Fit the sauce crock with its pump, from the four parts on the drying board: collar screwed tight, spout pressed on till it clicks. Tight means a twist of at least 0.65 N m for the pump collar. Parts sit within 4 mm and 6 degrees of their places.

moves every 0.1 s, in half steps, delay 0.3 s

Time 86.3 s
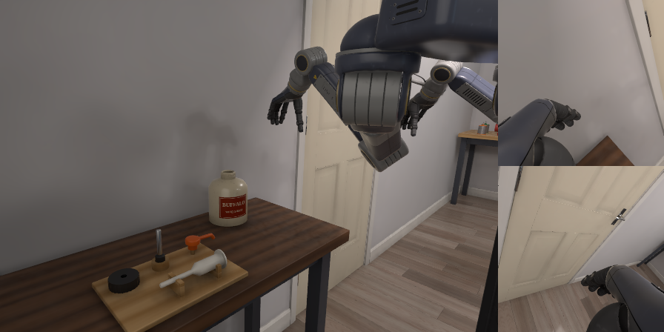C513 R638527520491599511512490599096t515488623i521606624m504606625r487607622l472604602e701524467 L533522505505598518549513414096t515512623i521394624m504399625r487395622l472396602e584530440

Lr502514463l504526456
Lm500503492r501501487l500503474
Lm500500495l500500492
Lr500500496l501500495
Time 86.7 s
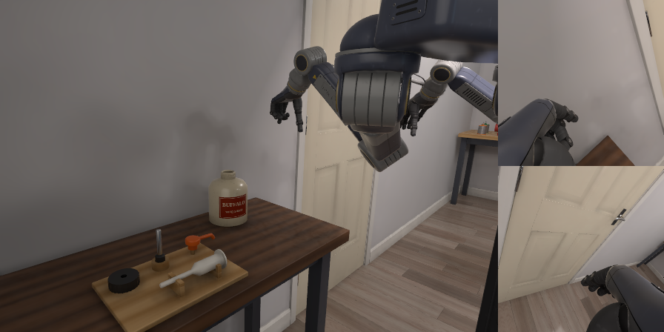C513 R638527520491599511512490599096t515488623i521606624m504606625r487607622l472604602e701524467 L533522505505598518549513414072t515512623i515395624m506456581r489460576l479461579e584530440

Ll501500496
L496502493t500495502i500511502m500500499l500499497
L489508475498498501500t500488502i500516502
L480516454497496503500t500489501i500510501
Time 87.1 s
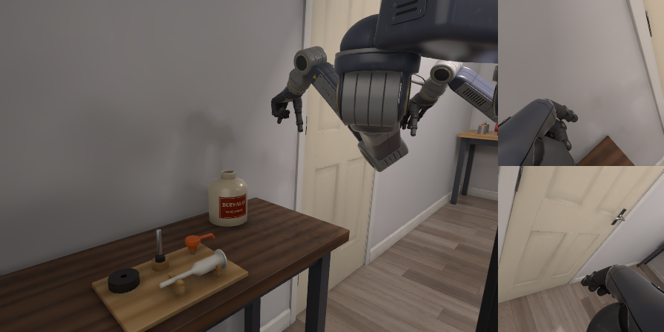C513 R638527520491599511512490599096t515488623i521606624m504606625r487607622l472604602e701524467 L533522505505598518549513414072t515512623i515395624m506456575r490460568l479462561e584530440

L471526435498494504500t500489500i500504500
L464532420497494505500t499500500i500502500
L462534412497494505500t500487501i501517500m500500498r500499498l500500499
L461534410495492507500t500498500i500501500m500501500r500499500l501500500
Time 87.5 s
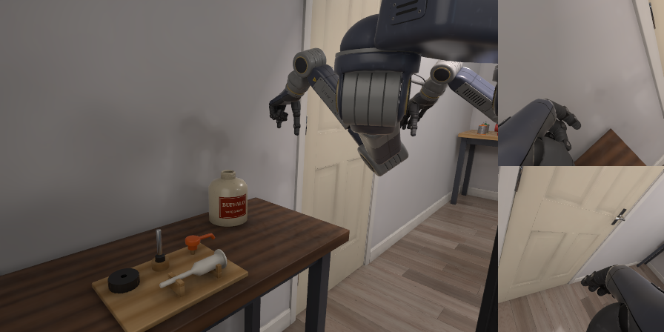C513 R638527520491599511512490599096t515488623i521606624m504606625r487607622l472604602e701524467 L530525499503598517551513415053t515501625i515408626m506456574r490460566l479461559e583533439

L461536410494492505500t501482499i501514499m500500499r500500499l500500499e491534476
L461536410494494505500t500503499i499492500m500500501r500500501l500500501
L462536412494494505500
L459536411495492507500
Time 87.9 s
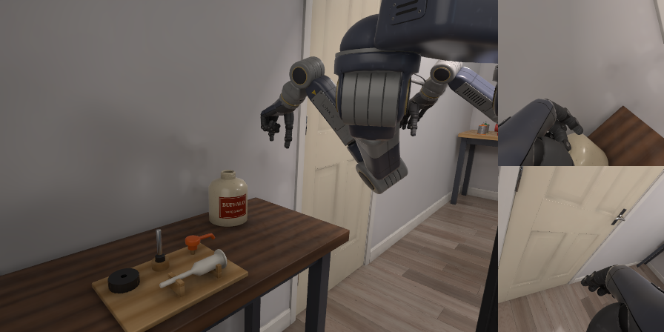C513 R638527520491599511512490599096t515488623i521606624m504606625r487607622l472604602e701524467 L521533480498599515555513417041t515493625i515416626m506457574r490459565l479461559e581543433

L459536411495492507500
L461534410495492504500
L461534410495492504500e479530468
L459536411495492507500e480532464
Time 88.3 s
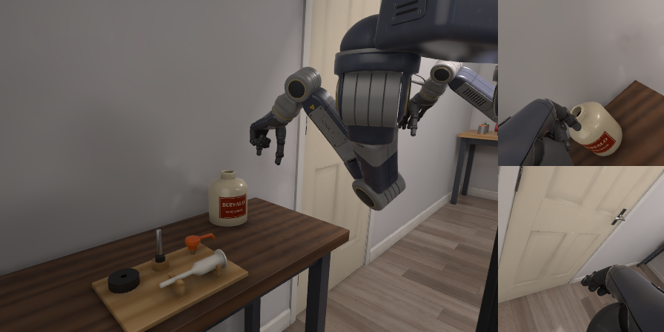C513 R638527520491599511512490599096t515488623i521606624m504606625r487607622l472604602e701524467 L513541461493599511558513420046t515495625i515411626m506457574r490460566l479461560e578551427

L459536411495492507500e478534458
L461536410494494505500e475534455
L461536410494494505500e480530451
L462536412497492505500e488524455
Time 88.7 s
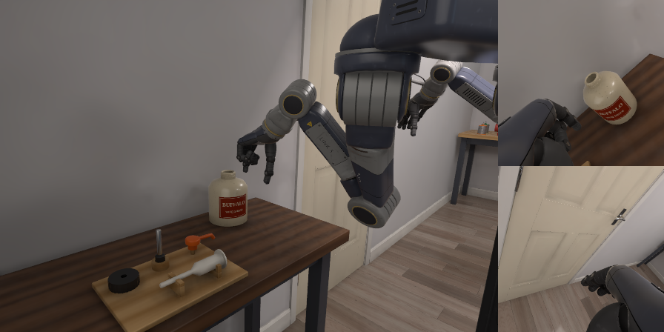C513 R638527520491599511512490599096t515488623i521606624m504606625r487607622l472604602e701524467 L504549441488599507563513423047t515495624i515410626m506457574r490460566l479461560e573558419

L462536414497492505500e494516468
L464532420497494505500
L473526437497494505500
L481518456
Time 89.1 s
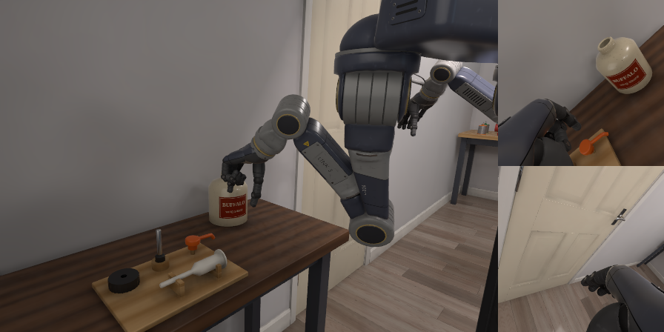C513 R638527520491599511512490599096t515488623i521606624m504606625r487607622l472604602e701524467 L495557422483599503566514426047t515495624i515410626m506457574r490460566l479461560e569565409

L491510476498498501500
hold
hold
hold
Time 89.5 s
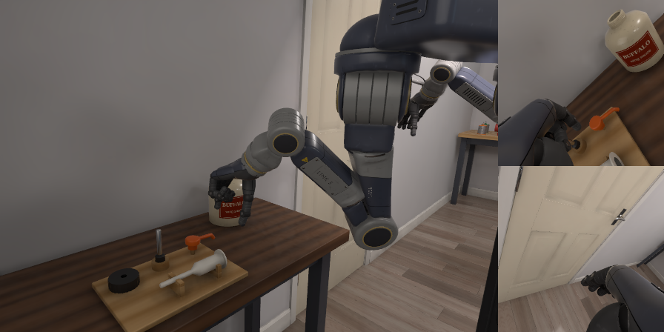C513 R638527520491599511512490599096t515488623i521606624m504606625r487607622l472604602e701524467 L490562410480598501568514428047t515495624i515410626m506457574r490460566l479461560e567566408

hold
hold
hold
L499498496
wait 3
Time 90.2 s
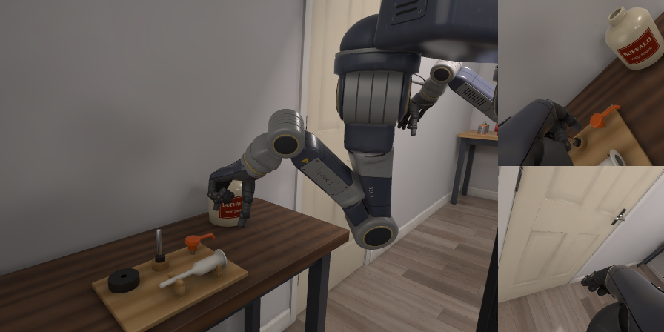C513 R638527520491599511512490599096t515488623i521606624m504606625r487607622l472604602e701524467 L490562410480598501568514428047t515495624i515410626m506457574r490460566l479461560e567566408

Rt500498500i500503499m500501500
Rt500492496i500510495m500506497r500503499l500501499
Rt499484491i500518489m500513492r500510495l499506496
Rt501481487i500520485m500520486r500516490l498513490
Rt500484488m500514489r500517488l498516486
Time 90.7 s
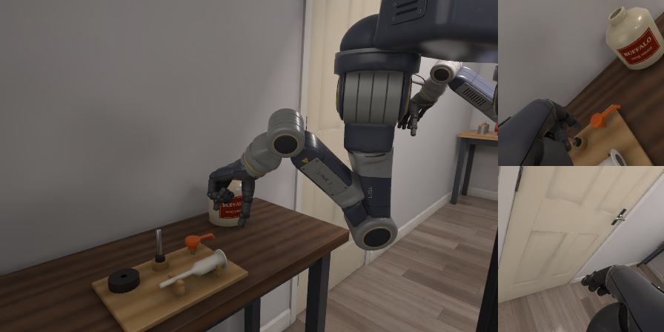C513 R638527520491599511512490599096t515486622i521607624m504607625r487607622l472604602e701524467 L490562410480598501568514428047t515495624i515410626m506457574r490460566l479461560e567566407

Ri500510490m500511491r500511491l498515486
Rt497496496i500504495r500507493l499509490
Rr500505495
Rt501499499m500501499l499504496 L499502498t500498500i500498499
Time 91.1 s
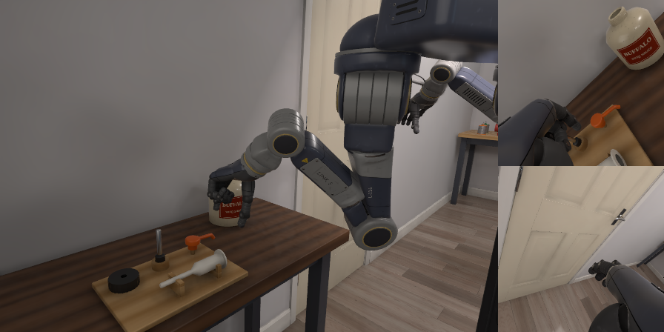C513 R638527520491599511512490599096t515466609i521627610m504626612r487624611l471617593e701524467 L490562409480598501568514428047t515495624i515410626m506457574r490460566l479461560e567566407

Rl499503496 L496514498t500495500i500507499
L492532499i500503500
L490546501t500496500i500505500
L488554502t500497500i500503500l500500499
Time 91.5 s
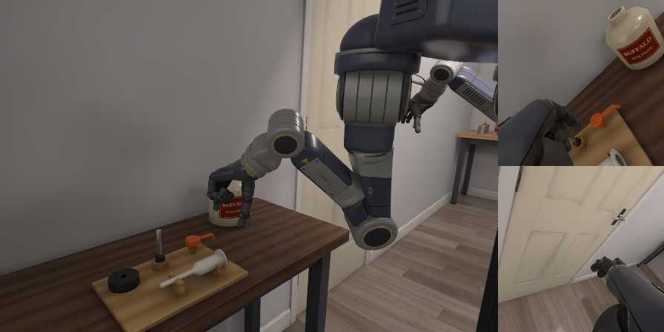C513 R638527520491599511512490599096t514464607i521630607m504630608r487630605l469624585e701524467 L489562410480598501568514428046t515494624i515410625m506457574r490460566l479461560e567566408

L487558500t500501500i501500500l501500500
L486558499499498498500t500499500i500502500
L486554499t500494500i500507500m500500499r500500499l500500499
L489548499t500501500i500501500m500500501r500500501l500501500
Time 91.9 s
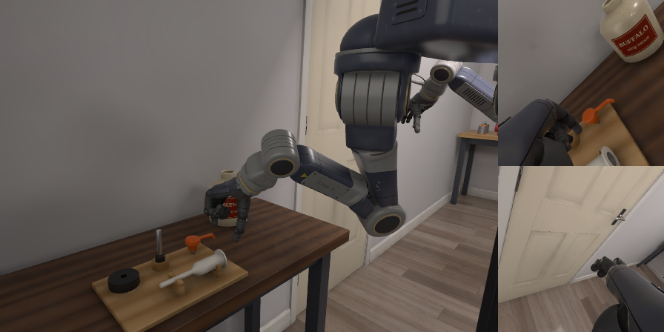C513 R638527520491599511512490599096t515463606i521630607m504630608r487631604l469625583e701524467 L487573410480598501568514428038t515490624i515416625m506457574r490460566l478461559e573561414

L492540499t500501500i500499500m500500501l500501500
L493534498r500500501
L494530500
L496528498l500499500
